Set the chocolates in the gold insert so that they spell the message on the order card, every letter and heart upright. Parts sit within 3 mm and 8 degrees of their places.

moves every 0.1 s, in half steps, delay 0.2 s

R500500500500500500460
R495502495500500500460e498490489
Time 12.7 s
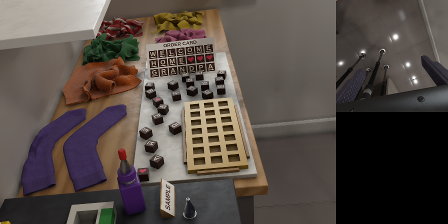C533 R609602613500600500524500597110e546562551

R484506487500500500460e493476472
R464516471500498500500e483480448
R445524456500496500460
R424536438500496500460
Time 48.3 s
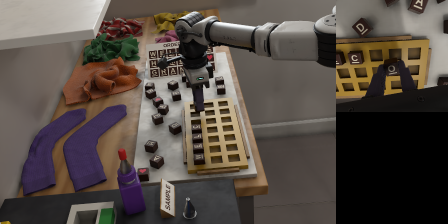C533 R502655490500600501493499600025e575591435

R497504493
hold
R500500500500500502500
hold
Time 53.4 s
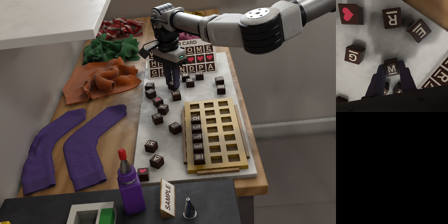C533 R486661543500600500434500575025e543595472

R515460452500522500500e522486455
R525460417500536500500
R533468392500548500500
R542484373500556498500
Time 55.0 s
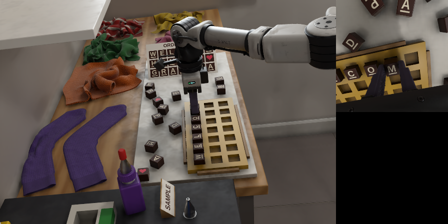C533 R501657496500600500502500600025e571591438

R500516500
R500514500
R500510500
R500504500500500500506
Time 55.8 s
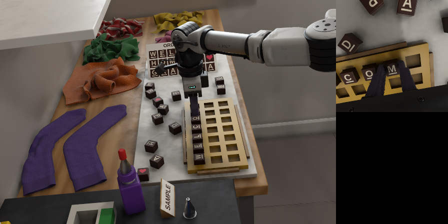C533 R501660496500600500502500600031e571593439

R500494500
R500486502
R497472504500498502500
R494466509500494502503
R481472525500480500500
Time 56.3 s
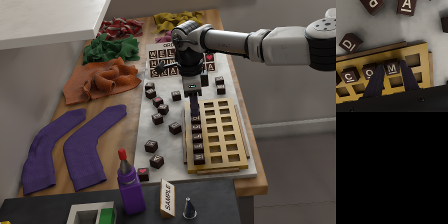C533 R501659496500600500502500600031e570592439

R465486547500464498500
R447496572500444500500
R436500588500430500500e424512576
R430500599500422500500e422514588
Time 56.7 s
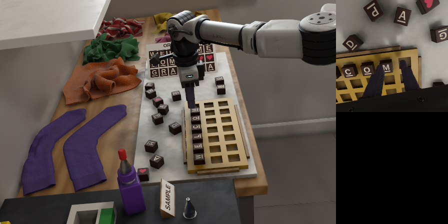C533 R496654503500600500484500599034e563590445

R427500601500420502500
R427500601500420502500
R428500599500420502500
R431504593500424502500
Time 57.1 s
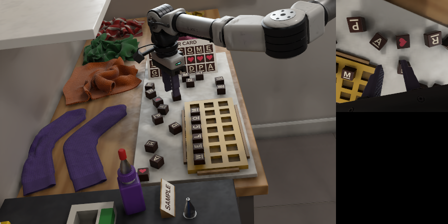C533 R481654525500600500431500572034e548592464

R438508585500434502500
R454512563500450502500
R471514540500468502500
R485510516500484502500
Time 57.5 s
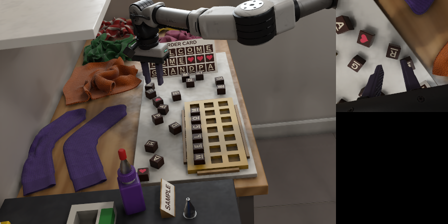C533 R469655543501600500406501534034e538592485

hold
hold
hold
R500500500
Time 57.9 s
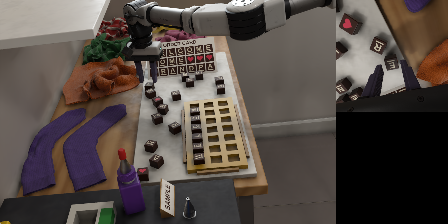C533 R467656545500600500404500527034e538593488

R500502500
R500514500
R500524500
R500526500
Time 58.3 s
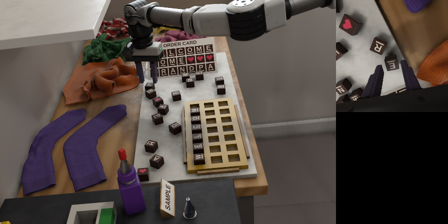C533 R467658545500600500404500527034e538593488

R500520500500500500488
hold
hold
R500500500
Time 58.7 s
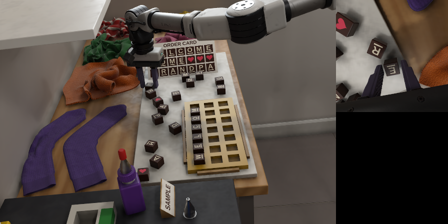C533 R467662545500600500404500527033e538595488

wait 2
R500498500
R500492500
R500484498
R508470491500490500500
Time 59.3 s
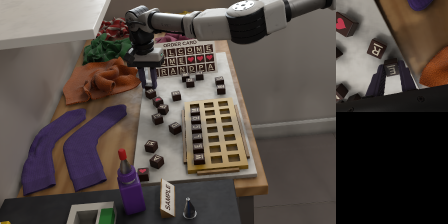C533 R467661545500600500404500527025e538595488

R515460482500476500500
R533460465502452500500
R547470451502430500500
R558484437500412500500e540508412
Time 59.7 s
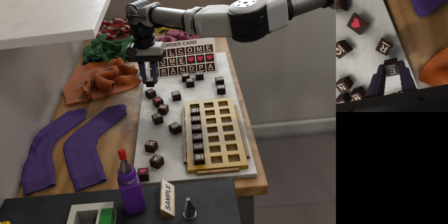C533 R470654542500600500401500511025e539592482

R563492432500402498500
R565500428502398498500
R567500429502398498500
R567502429500398500500
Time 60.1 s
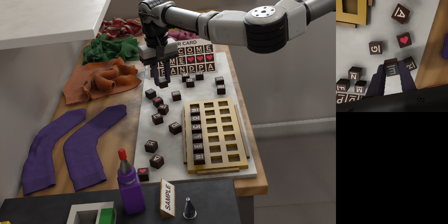C533 R482652528500600501414500449025e548594464

R565504430500400498500
R562514436500406498500e562526438
R555522443500416498500e557536451
R540524456500436498500e545528465
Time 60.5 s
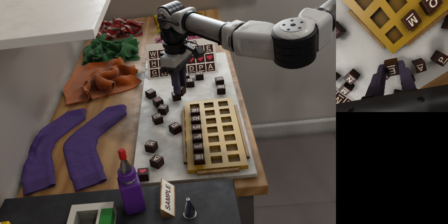C533 R495653514499600501466500406025e560598449

R525520472500458500500e530520479
R512512488e514508490
R505506497498494500500
R500500500
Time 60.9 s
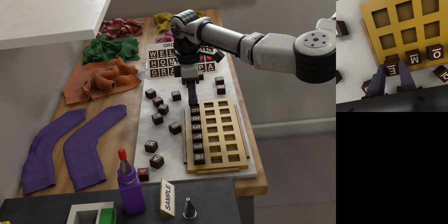C533 R501657507499600500498500400025e567602444

hold
hold
R500506498
R500512498
R500518498
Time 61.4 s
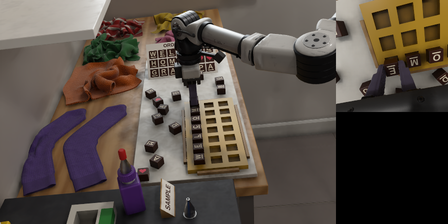C533 R501657507500600500498500400025e567602444

R500516500
R500510500
R500504500500500500506
hold
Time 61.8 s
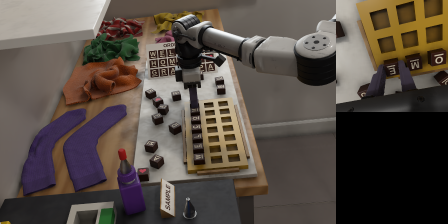C533 R501660507500600500498500400025e567603444

hold
hold
hold
hold
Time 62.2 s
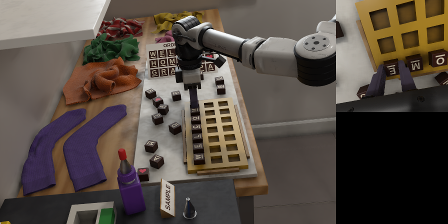C533 R501661507500600500498500400031e567603444

hold
R500494500
R500486500
R498474500
R497466495500496500503
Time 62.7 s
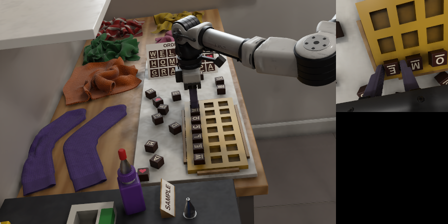C533 R501659507500600500498500400031e567603444

R483472479500484500500
R469484456500468500500
R446494426500446500500
R428498402500426500500
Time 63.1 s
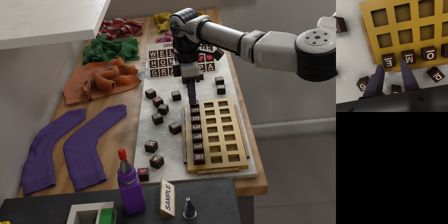C533 R498654503500600500509500400034e567600443

R415500384500414500500
R412502379500410500500
R417506384500414502500
R425508397498422502500
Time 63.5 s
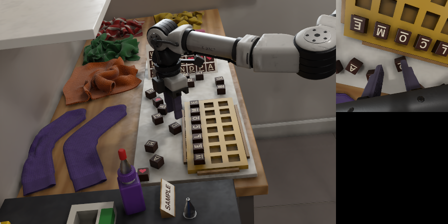C533 R482654481501600501560500420034e565599445

R444512423498442502500
R464514451498462502500
R484512477498482502500
hold
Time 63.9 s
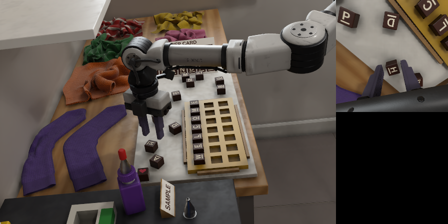C533 R470656466501600501588500452034e560597450

hold
hold
R498512500
R496524499
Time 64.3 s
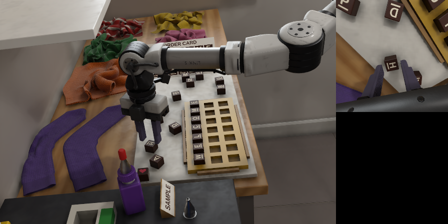C533 R470657465500600500589500454034e559598450

R498528500
R500520500500500500489
hold
R500502500
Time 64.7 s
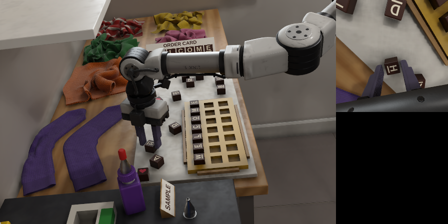C533 R469661465500600500589500454034e559600451

hold
hold
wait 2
R500494500
R502484498500504500500
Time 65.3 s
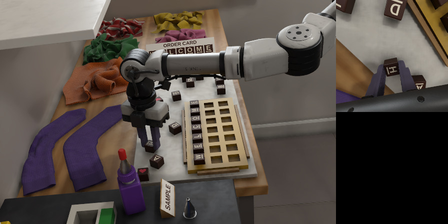C533 R469661465500600500589500455025e559600451

R509470495500520500500
R520460489500540500500e520490477
R536460482502566498500
R547470476502588498500
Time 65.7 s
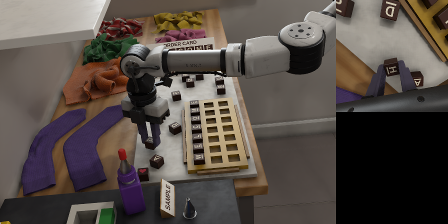C533 R471656464500600500582500443025e561598448

R556484471500602498500
R558494472500608500500
R558498472500610498500
R558500472500612498500
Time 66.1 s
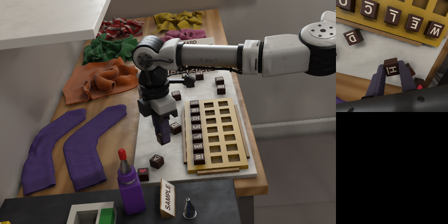C533 R483652457499600500520500402025e570596439

R558500470500612498500
R560500470500612498500e556500467
R558500470500612498500
R558500472502612498500
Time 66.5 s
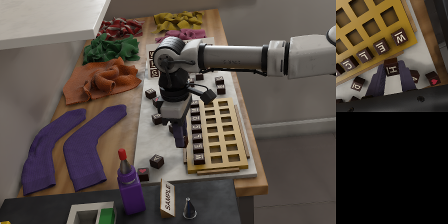C533 R493652452500600500454500411025e582595432

R558502472502610498500
R555502473500606500500
R547512478500590500500
R538522482500570498500e534508490
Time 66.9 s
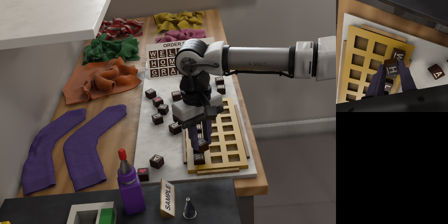C533 R504652446500600500406500467025e593593426

R522526490500544498500e521516496
R511520494500522500500
R502512498
hold
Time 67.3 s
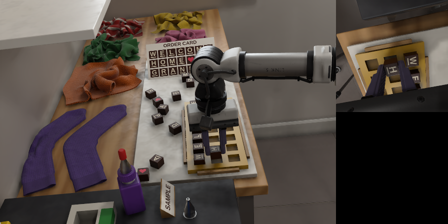C533 R510657443500600500400500502025e599595425

hold
hold
R500506500
R500512502
R500516502
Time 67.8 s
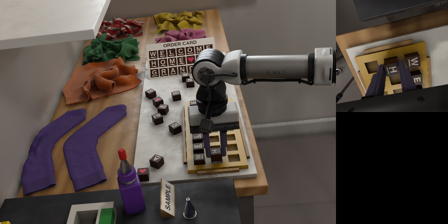C533 R510658443500600500400500502025e599596425

R500514502
R500510500
R500506500500500500506
hold
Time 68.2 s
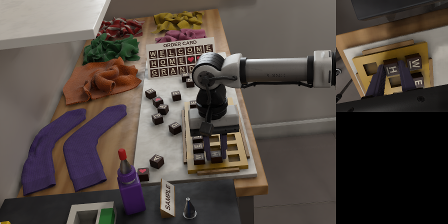C533 R510660444500600500400500502025e599597425

hold
hold
R500502500
hold
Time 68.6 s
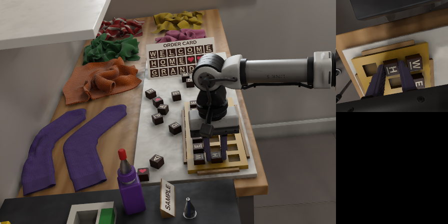C533 R510661444500600500400500502031e599597425

R500498500
R500490500
R501476506
R502454525
R502432549500498500503
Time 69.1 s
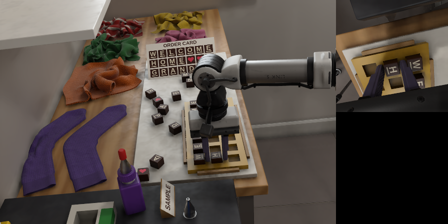C533 R510660444500600500400500502031e599596425

R502416584500496500500
R504414614502496500500
R507428635502494500500
R508446641500494498500e444482521
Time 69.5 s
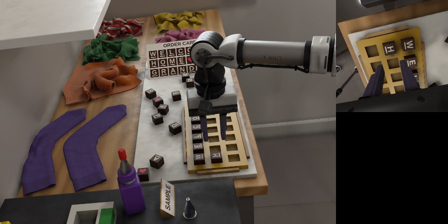C533 R510644459499600500400499500034e595589425

R507468643500494498500
R505486643502494498500
R507498643502494500500
R505500643500494500500
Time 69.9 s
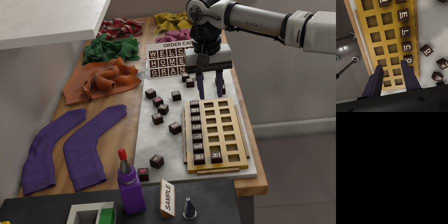C533 R512636488500600500400500496034e583586430

R507500643500494500500
R507500643500494500500
R508500641502494500500e414504576
R506500641502494500500e416508583
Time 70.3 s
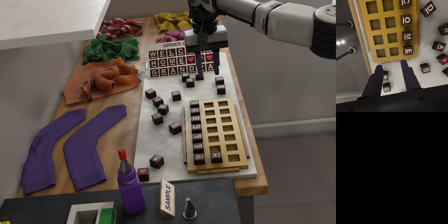C533 R514636513500600500400500492034e566585442

R506500641502492500500
R507500643500494500500
R507500643500494500500
R507500643500494500500
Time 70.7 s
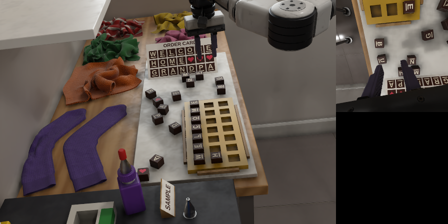C533 R516636545500600500401500487034e549585461

R506500641502494500500
R506502639502494500500
R506502631502494502500
R506502619500494502500
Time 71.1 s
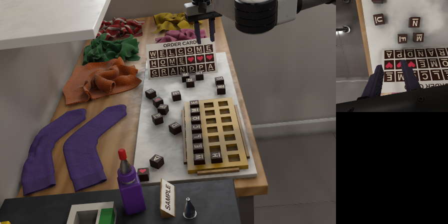C533 R518636570501600500401501483034e538584485

R505510588
R503524555e495518552
R500546522
R499564506
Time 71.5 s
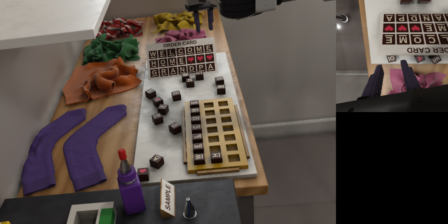C533 R519637592500600499402500480034e534584503

R500574500
R500570500
R500554500
R500534498
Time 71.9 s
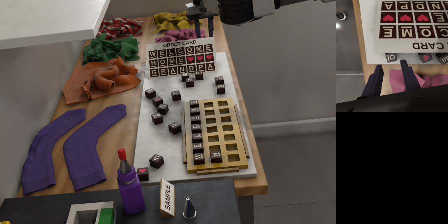C533 R519650593500600500402500480034e535591504

R500516498
hold
hold
hold
